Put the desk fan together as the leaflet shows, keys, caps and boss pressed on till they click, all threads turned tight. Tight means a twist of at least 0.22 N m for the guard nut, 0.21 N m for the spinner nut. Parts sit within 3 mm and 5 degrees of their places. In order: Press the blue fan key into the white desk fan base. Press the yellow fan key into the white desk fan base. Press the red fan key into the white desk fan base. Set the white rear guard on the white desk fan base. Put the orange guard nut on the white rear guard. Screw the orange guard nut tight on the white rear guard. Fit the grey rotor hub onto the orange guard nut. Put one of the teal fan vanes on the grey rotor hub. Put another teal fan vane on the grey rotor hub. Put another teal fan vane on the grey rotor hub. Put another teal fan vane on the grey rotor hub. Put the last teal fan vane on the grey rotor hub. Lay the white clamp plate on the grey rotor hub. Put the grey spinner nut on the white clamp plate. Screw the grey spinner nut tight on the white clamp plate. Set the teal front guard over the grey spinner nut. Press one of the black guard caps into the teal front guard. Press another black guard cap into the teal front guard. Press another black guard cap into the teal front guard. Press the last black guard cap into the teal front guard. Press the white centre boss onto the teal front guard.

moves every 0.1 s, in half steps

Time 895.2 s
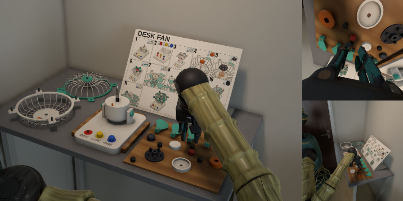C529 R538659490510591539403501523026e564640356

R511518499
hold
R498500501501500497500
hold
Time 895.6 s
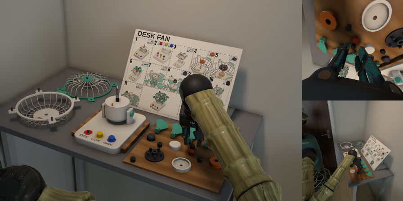C529 R540662490510591540402501521026e563640354

R497500499500500500500
R497500499
R497510499
R496522500
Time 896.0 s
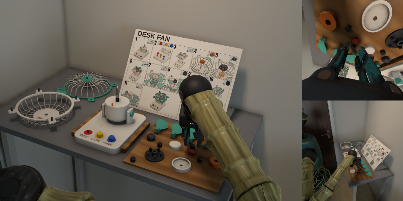C529 R539663489510591540402501521026e563641354

R496526502
R498524501
R500520500
R497516499
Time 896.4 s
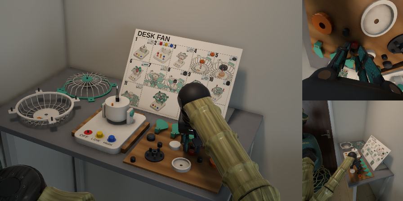C529 R539668490510591540402501521026e563641353

R497508499
hold
hold
R500498500500500500483
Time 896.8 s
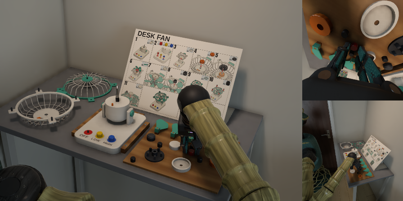C529 R539669490510591540402501521026e563641352

hold
R498500501
R498500501
hold
hold
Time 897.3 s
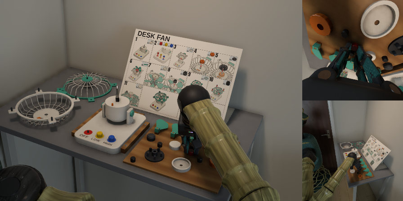C529 R539669490510591540402501521019e563641353

R498480501
R498458501
R490442503
R478440505
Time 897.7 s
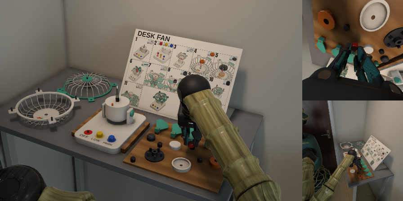C529 R538662490510591541402501521019e563640355

R446448513
R416460520
R400464524
R398466525
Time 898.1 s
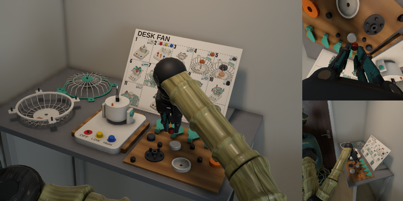C529 R520651494510591540402502522019e566635367

R398466525e513470588
R398466525e511470592
R398468525e506466596
R398466525
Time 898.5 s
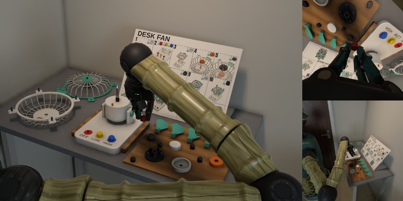C529 R498644499510591540402501522019e568628387

R395472524
R395480524
R395488524e483458609
R393494525e477462614
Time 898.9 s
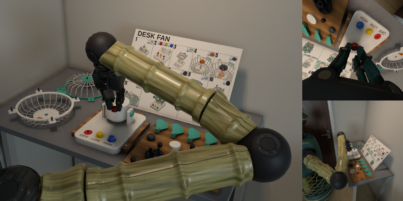C529 R475640504510591540402502522019e565618410

R395506524e471462611
R403520522e469470603
R427550516e479494575
R457578509e493520542
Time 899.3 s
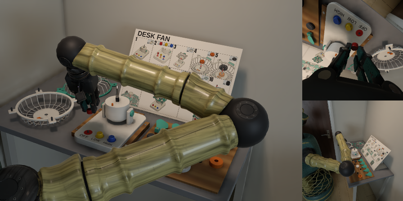C529 R457648508511591540402502522019e558612432

R483576502e500530518
R494556501e506528506
R497528499
R499508498
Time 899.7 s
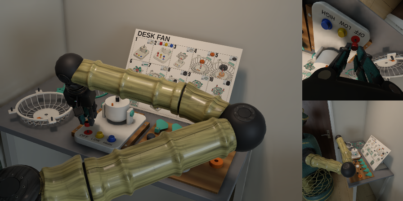C529 R455658508510591540402501521019e558617436

hold
hold
R501514502
R501526502
R500526500
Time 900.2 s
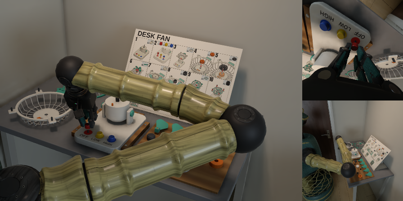C529 R455661508510591540402501521019e558618435

R499520498
R497516499
R500516500
R500518500
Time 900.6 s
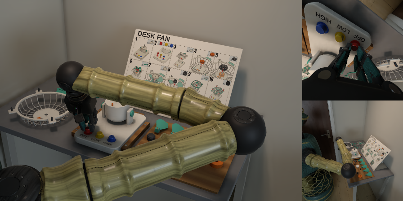C529 R455664508510591541402501521019e559619435

R500520500
R500518500
R500512500
R500504500
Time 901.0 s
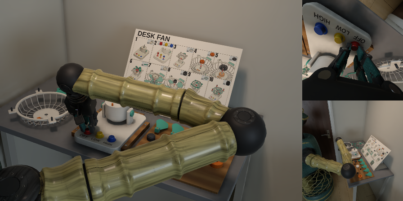C529 R455665508510591541402501522019e559620435

R500496500e501506502
R500494500e501506502
hold
hold
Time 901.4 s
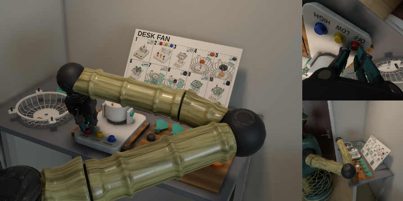C529 R455665508510591540402501521019e559621436

R500494500500500500510
R500496500500500500508
hold
R497500499
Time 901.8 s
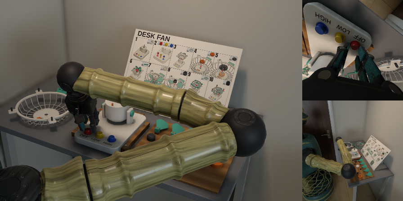C529 R455664508510591540402501521027e559620435

R497494499
R498486501
R500482500
R500480500
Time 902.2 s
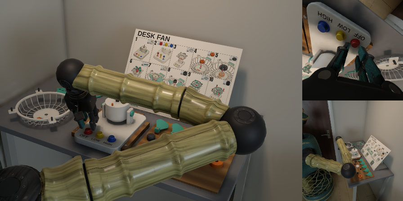C529 R455662508510591540402501521027e559619435

R500484500
R498492501
hold
hold
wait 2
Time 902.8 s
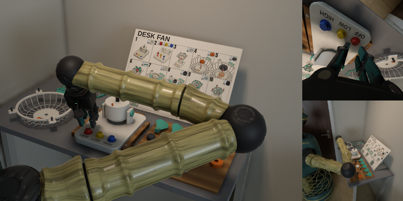C529 R455660508510591540402501521027e558618435

Re498476492
Re495458487
Re494454485
Re496456484
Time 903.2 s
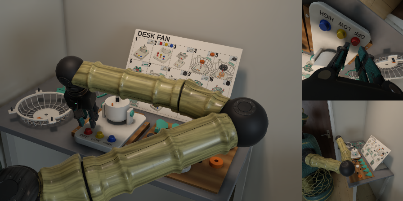C529 R455660508510591540402501521027e558611433

Re494458485
Re492458486
Re491458487
Re490454485
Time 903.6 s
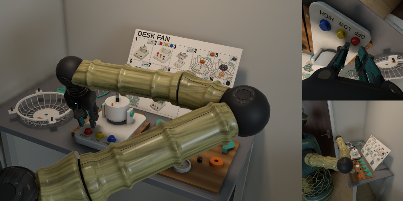C529 R455660508510591540402501521027e556602430

Re490456485
Re490456485
Re488456486
Re486456487
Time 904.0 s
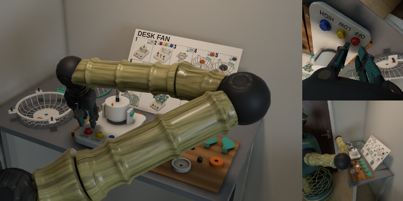C529 R455660508510591540402501521027e553592427

Re485456485
Re484454486
Re481452485
Re479452486
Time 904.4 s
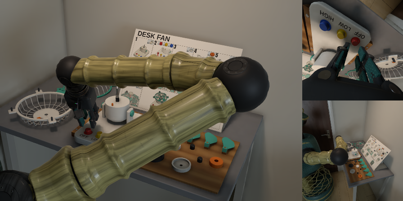C529 R455660508510591540402501521027e550582424

Re481454485
R500498500e476452485
Re474450485
Re473452487
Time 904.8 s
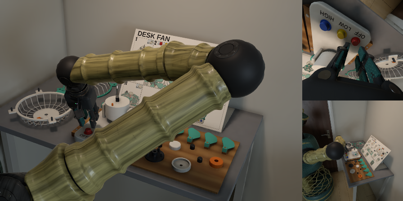C529 R455660508510591540402501521027e545572421

hold
Re494488497
hold
hold
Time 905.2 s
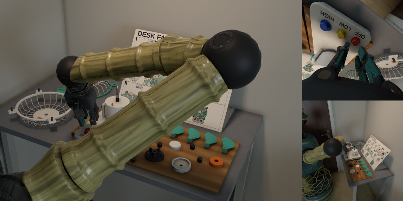C529 R455660508510591540402501522027e542568420

R500480500
R500458500
R499444498
R496442505500496500519e501492477
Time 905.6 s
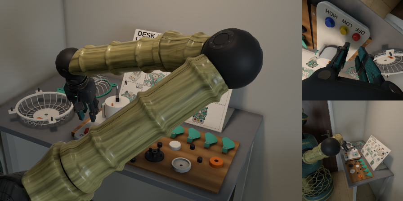C529 R455652508510591540402501521027e542565416

R485450526495480503500
R471460552488464504500
R456478575485450501500e483502570
R446494586483440498500e476508599
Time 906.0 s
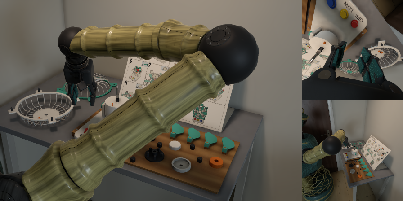C529 R449643518499594535400500497046e540565422

R444508591482436496500e470514614
R443514589482434496500e463520617
R443516589483436493500e455522619
R443516589485436492500e444524621
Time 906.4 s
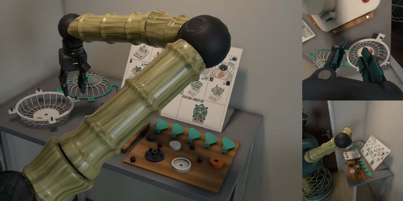C529 R437645537490598518413500450046e531569448

R443514589485436490500e436524618
R445514588489436488500e429526613
R446514586491438487500e423526607
R448516580492442486500e422524596
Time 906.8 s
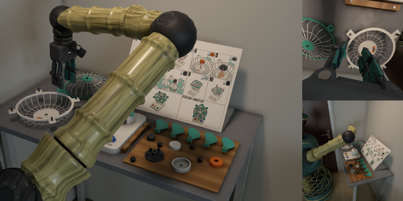C529 R425648556494600503446499416046e515574473

R461520559496456488500
R479524536498474492500
R492516515501488497500
hold
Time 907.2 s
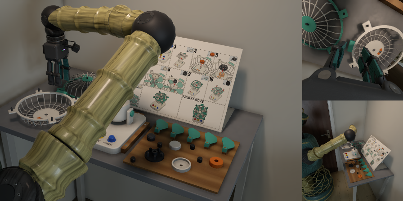C529 R419652565500600499467499406046e505578484

hold
R499498498502500499500
R500502500502500499494
R500514500
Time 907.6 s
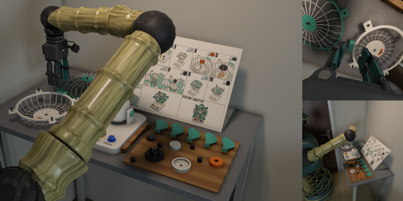C529 R419652565500600500468500405041e505577483

R500526500
R500536500
R500536500e505520509
R500530500
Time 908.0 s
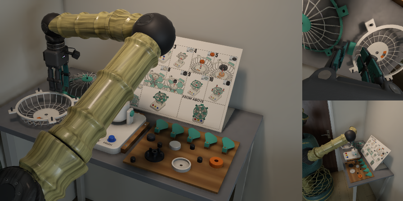C529 R419658565500600500467500405040e505580485

R502526499
R499520498
R499518498
hold
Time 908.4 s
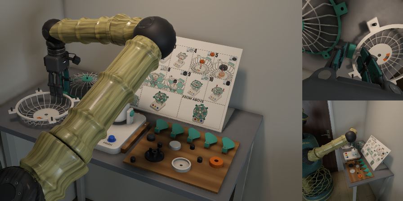C529 R419664565500600500467500405040e506582486

R500504500
R500500500500500500477
hold
hold
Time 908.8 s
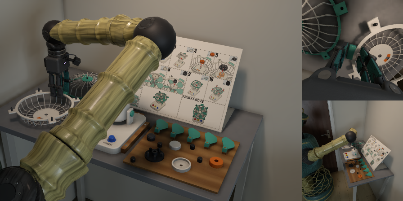C529 R419665565500600500467500405028e506582486

hold
hold
hold
R500482500
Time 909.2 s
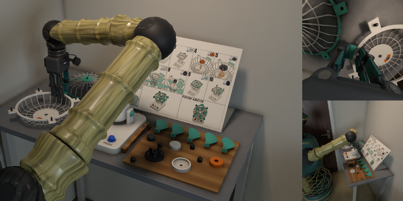C529 R419664565500600500467500405028e506582486

R502462499e501488493
R510436497500502500500e507480483
R522420495e511474474
R541416492498504501500e521472464
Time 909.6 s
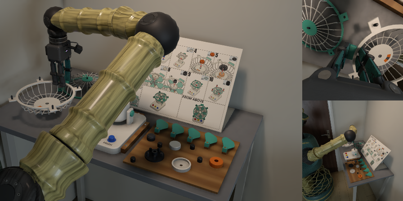C529 R422652565500600501467501406028e507578482

R560422486e533476455
R569430486498504501500e538482452
R571432485e535484452
R571432485499504498500e534484453
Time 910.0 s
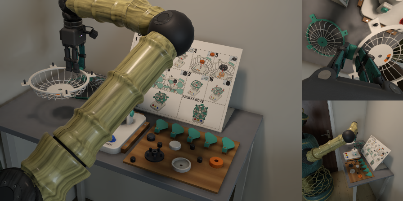C529 R438635561499600501464500407028e515573471

R573432484499504498500e532486453
R576436485e533488455
R580444484499504498500e535494454
R587458481e538500452
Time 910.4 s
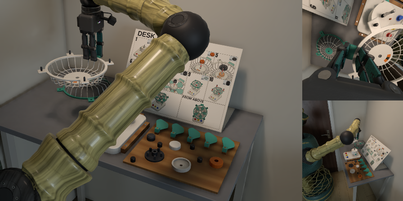C529 R453623559500600501462501408028e523571461

R591472479497504499500e540508451
R596484480498504501500e543512452
R598494479500504500500e543516452
R595496479499504498500e539518454
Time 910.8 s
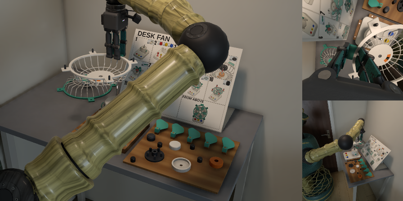C529 R477619554499600501459501409028e533574450

R587498481e536520461
R561506488499502498500
R536514492
R514510497
